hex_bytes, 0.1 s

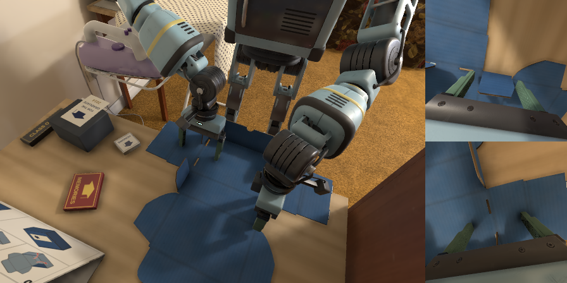R -14 548 413, -9 98 -20, -91 0 42, 103. L 148 533 227, -1 100 -4, -42 -4 -91, 90. Base. Camera 565, 3 78 63, 100 -4 0

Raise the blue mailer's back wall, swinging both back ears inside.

8008008008008008000E37FA79B7C58008008002FB800800800
